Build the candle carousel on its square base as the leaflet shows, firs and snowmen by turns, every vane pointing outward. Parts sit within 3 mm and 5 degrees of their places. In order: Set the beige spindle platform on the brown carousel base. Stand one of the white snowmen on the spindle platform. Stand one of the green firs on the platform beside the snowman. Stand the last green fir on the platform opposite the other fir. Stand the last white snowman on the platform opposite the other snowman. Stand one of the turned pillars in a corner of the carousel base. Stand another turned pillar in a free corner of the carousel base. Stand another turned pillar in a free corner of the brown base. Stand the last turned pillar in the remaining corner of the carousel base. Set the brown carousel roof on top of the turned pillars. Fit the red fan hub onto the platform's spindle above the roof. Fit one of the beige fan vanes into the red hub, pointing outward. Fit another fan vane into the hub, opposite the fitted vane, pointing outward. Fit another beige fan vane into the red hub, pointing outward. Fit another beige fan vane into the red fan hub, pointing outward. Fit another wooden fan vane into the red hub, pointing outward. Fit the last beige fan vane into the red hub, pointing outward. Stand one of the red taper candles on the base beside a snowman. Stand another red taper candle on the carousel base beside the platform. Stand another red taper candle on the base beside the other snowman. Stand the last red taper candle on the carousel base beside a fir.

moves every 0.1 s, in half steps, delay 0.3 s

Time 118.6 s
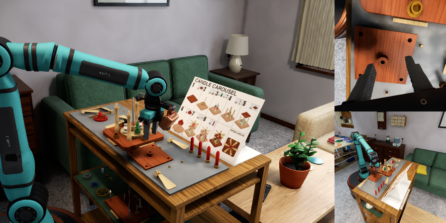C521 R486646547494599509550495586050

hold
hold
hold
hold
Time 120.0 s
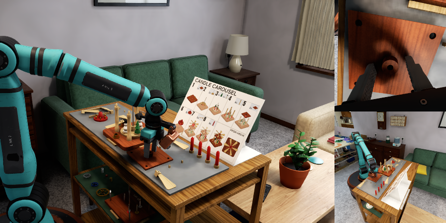C521 R486662542493599508548496588050

hold
R497500499500500500500
hold
hold
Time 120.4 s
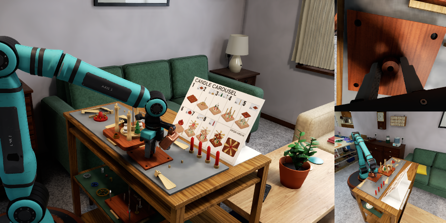C521 R486663542493599508548496588024

R498482501
R498458501
R496424509
R491398521
R484380538499500498500
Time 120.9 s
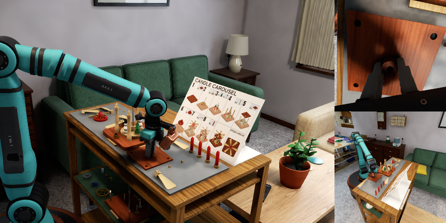C521 R486662542493599508548497588024

R478372551498500496500
R475370559496500497500
R474372565495502496500
R470376571495502496500
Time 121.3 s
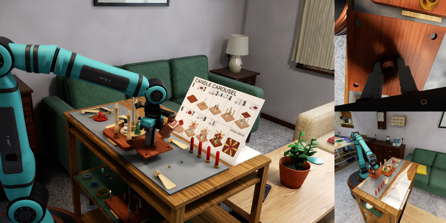C521 R485648545493599508548497588024

R465382578494502494500
R458398592495500496500
R450414603495500496500
R443434615496500497500
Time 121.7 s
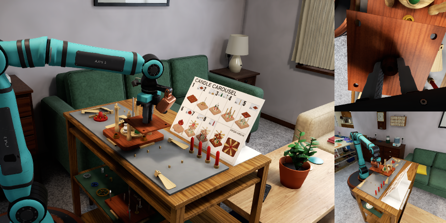C521 R482627555496600505549498587024

R437450622
R437470620499500498500
R441486611499500498500
R456512582499500498500
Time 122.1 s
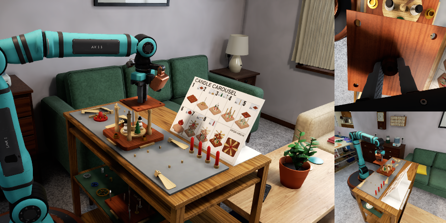C521 R475612570499600502549499587024

R473532550
R487538521
R494528506
R497514499
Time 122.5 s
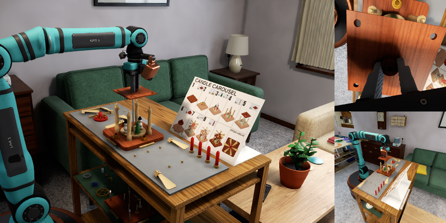C521 R465608588500600500549500587024

R499506498
hold
hold
hold
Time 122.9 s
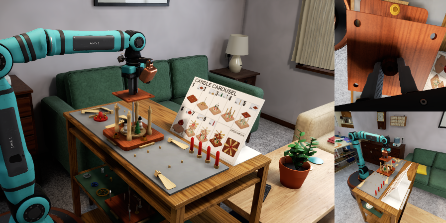C521 R464613591500600500549500587024

R499506498
R499512498
R499516498
R497520499
R497532499
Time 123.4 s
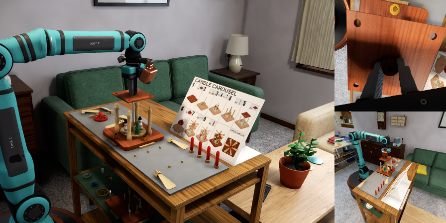C521 R464613591500600500549500587024

R497542499
R499546498
R499542498
R499534498
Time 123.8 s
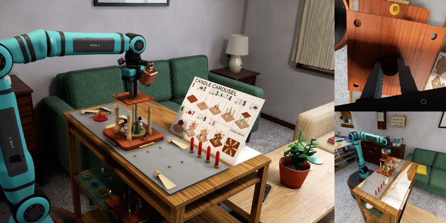C521 R464616591500600500549500587024

R497528499
R497528499
R497528499
R499522498
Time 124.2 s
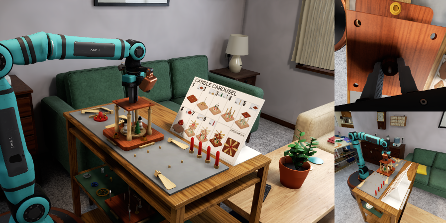C521 R464623591500600500549500587024

hold
hold
hold
hold
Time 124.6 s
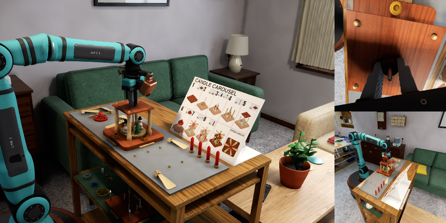C521 R464627591500600500549500587024

R499502498500500500512
hold
hold
R497502499
hold
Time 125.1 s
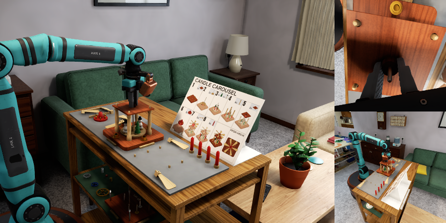C521 R464628591500600500549500587024

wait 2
R499482498
R497464502
R479452519
R455456539502502499500
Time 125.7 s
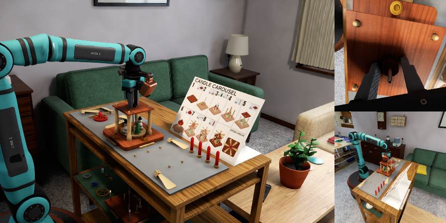C521 R464628591500600500549500587036

R430480562
R410506581500504500500
R401528593500504500500
R399540597500508500510
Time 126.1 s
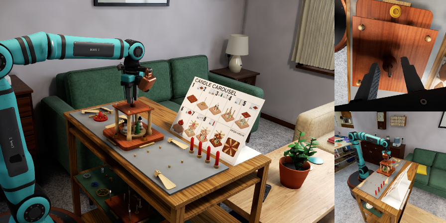C521 R461622594500600500549500587036

R401552597500514500500
R406560596501518502500
R408568595501516502500
R412572595
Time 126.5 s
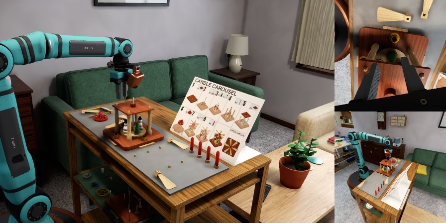C521 R447624607501600500551500586045

R410572595503506500500
R413572595
R417572587
R428574578
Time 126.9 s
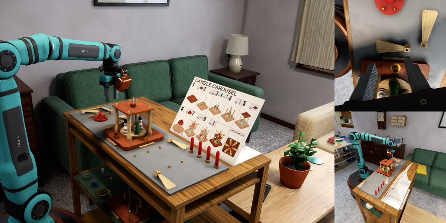C521 R432634623501600499558500581046

R449572555501502502500
R468564531
R487544512
hold
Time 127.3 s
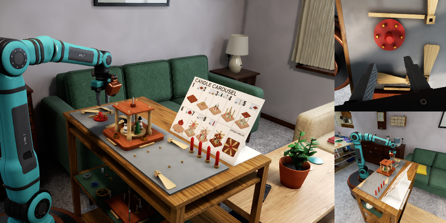C521 R419645637501600500559500580046

hold
hold
R500502497
hold
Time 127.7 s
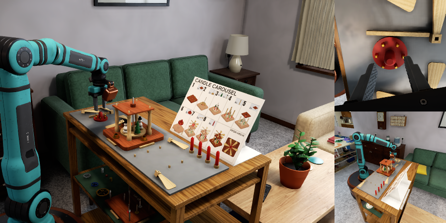C521 R415653642500600500560500580046

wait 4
R501510494
R501522494499498498500
R501534494
R500540497
R500536497
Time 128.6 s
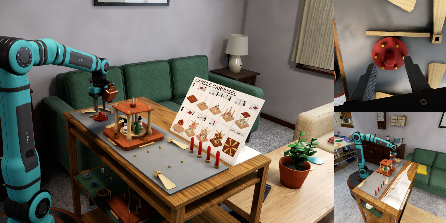C521 R415654642500600500560500580046

R500526497
hold
R499506498
hold
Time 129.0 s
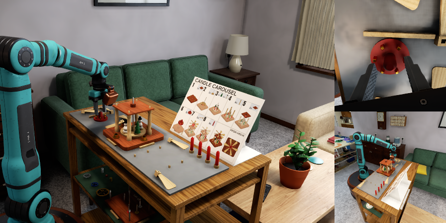C521 R415659641501600500559500581046

R499502498500500500462
hold
hold
hold
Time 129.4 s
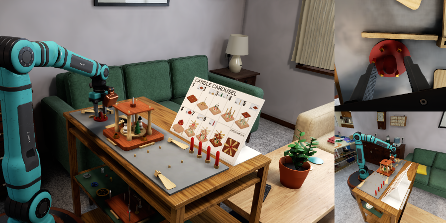C521 R415661641501600500559500581046

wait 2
R500484497
R502462496
R512432486
R526412471500498500500
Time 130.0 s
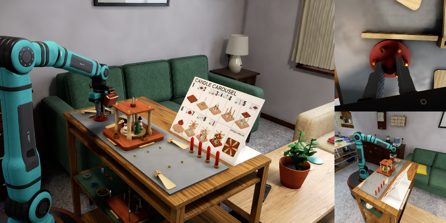C521 R415661641501600500559500581021

R544402452500496500500
R558402437500494500500
R568404426500490500500
R572406422500488500500
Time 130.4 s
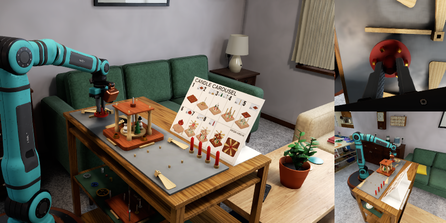C521 R417653640501600500559500581021

R573406423500480500500
R573408422500472500500
R575408424500460500500
R578412423499454498500
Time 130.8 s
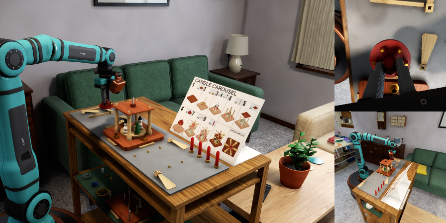C521 R427637629500600500555500583021

R580420419499458498500
R583428413499466498500
R584434407500472500500
R585438406500476500500
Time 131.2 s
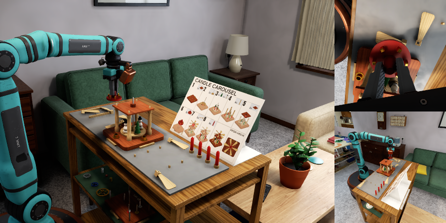C521 R439622617500600500539500592021

R584448408499478498500
R577462415500480498500
R557492436500486498500
R534518460
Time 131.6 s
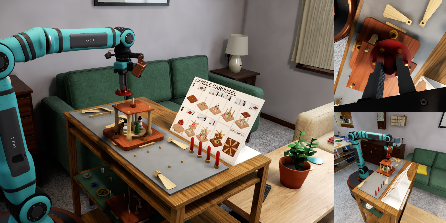C521 R453610603500600501522499598021

R514530482
R505524493
hold
R500506498
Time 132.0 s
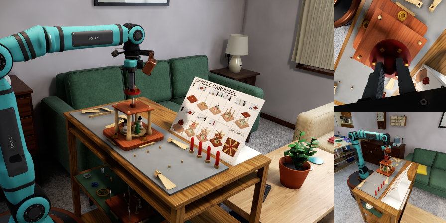C521 R463607592500600501513499599021

hold
hold
hold
hold
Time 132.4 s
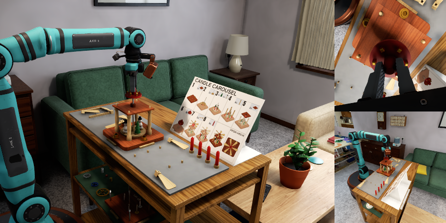C521 R464609591500600500513500599021

hold
hold
R496502501
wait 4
R498506498500498500500
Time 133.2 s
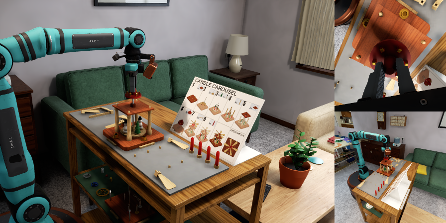C521 R464610591500600500513500599021

R500512498500496500500
R500518498
R500522498
R498528498
R498530498
R498524498
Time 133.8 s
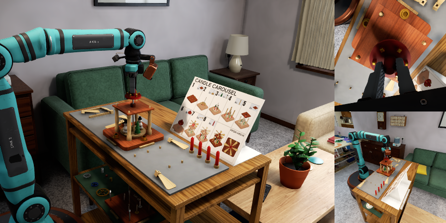C521 R464611591500600500511500599021

hold
hold
hold
R500502500500500500512
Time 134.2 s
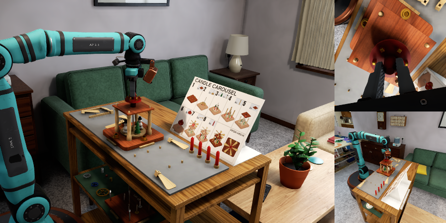C521 R464615591500600500511500599021

hold
hold
R498502498
hold
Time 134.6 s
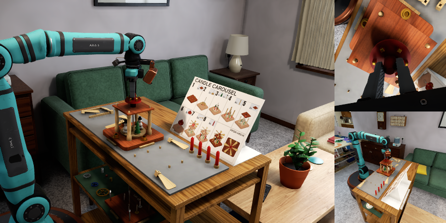C521 R464616591500600500511500599031

hold
R498482500
R496462502
R482452516500498498500
R465462532500496498500
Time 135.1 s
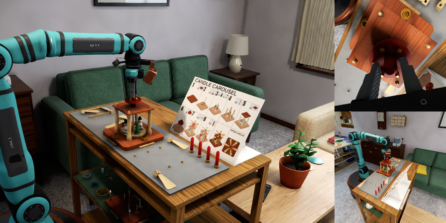C521 R464616591500600500511500599033

R442496557500490496500
R427536574500484496500
R421570585499472494500
R426588587500460494500
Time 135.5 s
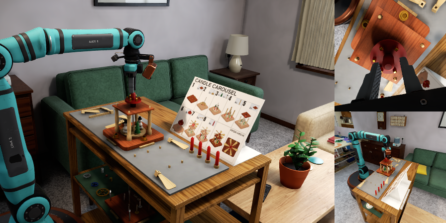C521 R462610593501600500510500599033

R438604582502442492500
R450616575502428490500
R458630560505422490500
R461636549506424489500
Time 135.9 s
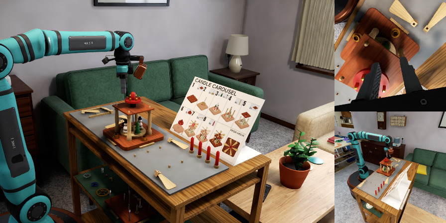C521 R451617606504600500497500600033

R468636538508434490500
R475630530507444490500
R488610521507462492500
R495586514
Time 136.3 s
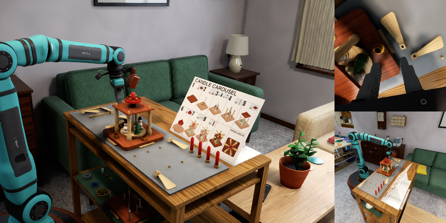C521 R443637617509600503459500591033

R501552506
hold
hold
hold
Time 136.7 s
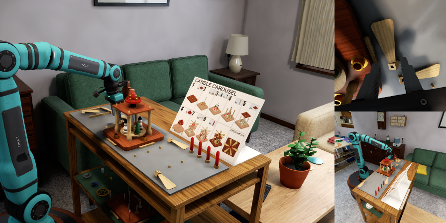C521 R440655622512599509437500578033

hold
hold
R501518498
R503534500
R504544501
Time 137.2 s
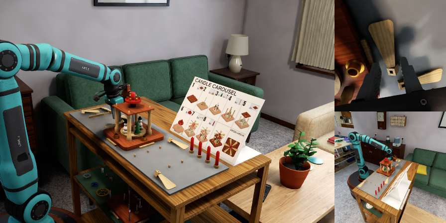C521 R440658622512599510437500577033

R504538501
R503524500
hold
hold
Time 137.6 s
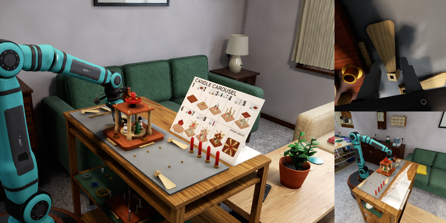C521 R441663622512599510437500577033

R498502499500498497477
hold
hold
R498502499500500500500
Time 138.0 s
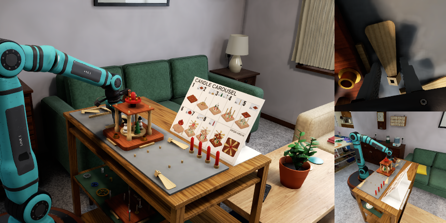C521 R441665622512599510437500577033

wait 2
R500484497
R500464497
R498432493497498500500
R497408485493496496500
R494390469487490494500
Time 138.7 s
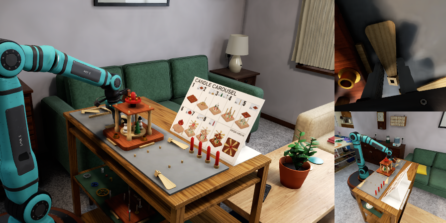C521 R441665622513599510436501577023

R493380452481484492500
R491380437481476491500
R492382428481468491500
R502388421479460488500
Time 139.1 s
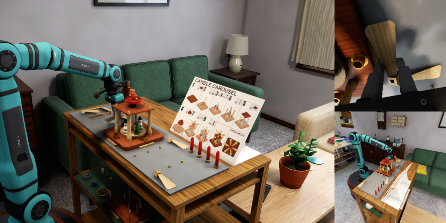C521 R441652620514599507435504576023

R517394416474454484500
R537404410472458479500
R553412405473466480500
R564420402478476480500
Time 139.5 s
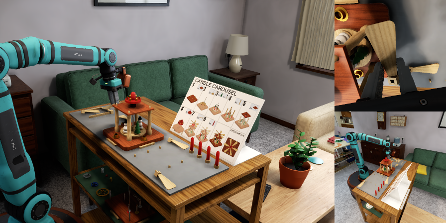C521 R440633610518598499424515563023

R568426400481482483500
R569436402485488483500
R566450410487490486500
R549486432491494489500
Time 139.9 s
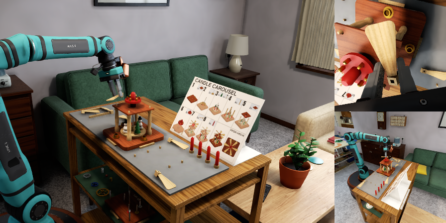C521 R447618595530595491415531543023

R530516459
R512528482
R504524494
hold
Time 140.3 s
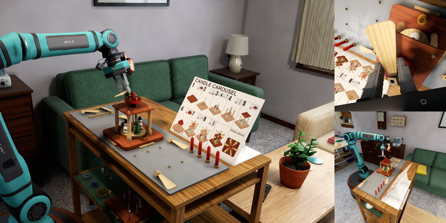C521 R458609581537592486415540535023

hold
hold
hold
R497508499499500498500
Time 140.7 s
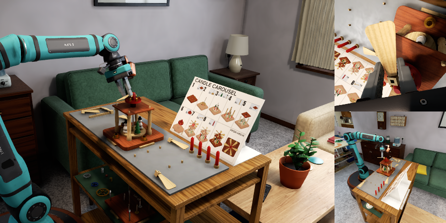C521 R459612579539591485416542534023

R499512498497500499500
R499516498
R500518500
R498522501
R497524499
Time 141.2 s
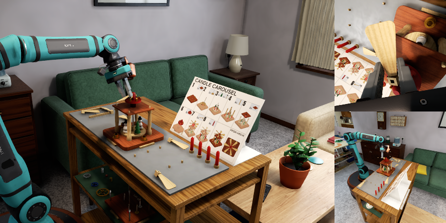C521 R459614579539591484416542534023

R497520499
hold
R499506498
hold
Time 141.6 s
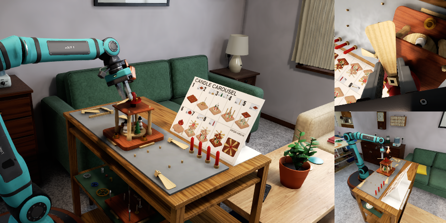C521 R459617579539591484416543533023

hold
hold
hold
R497502499499500498511
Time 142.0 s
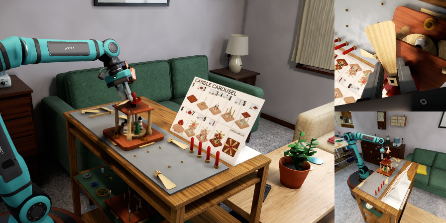C521 R460618579539591484416542533023

hold
hold
hold
R499500498
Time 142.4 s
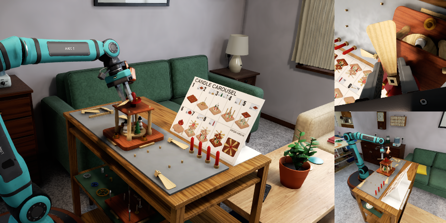C521 R459618579540590484416543533034

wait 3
R492486501
R483470507500498500500
R471454524500492500500
R461454543501484502500
R458478576501468502500
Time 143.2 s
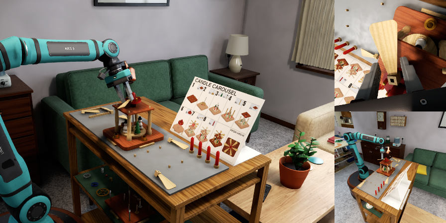C521 R459618579540590484416543533034

R459510600499454504500
R465540616500442508500
R469556622499438513508
R477570619495438521500
